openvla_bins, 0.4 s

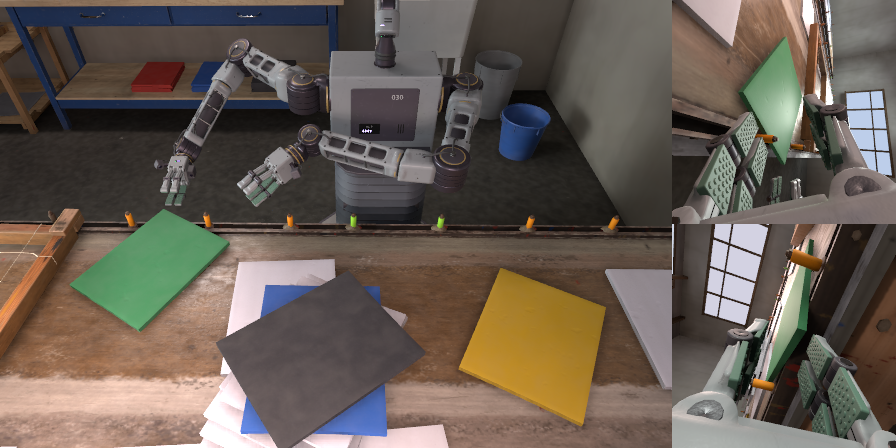R -517 -93 1493, 1 72 -69, -2 69 72, 45. L -240 -91 1341, -74 66 -16, -22 -45 -87, 51. Camera 1000, -1 -72 -69

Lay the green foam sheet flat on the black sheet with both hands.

121 142 129 132 139 123 95 131 139 127 126 124 152 116
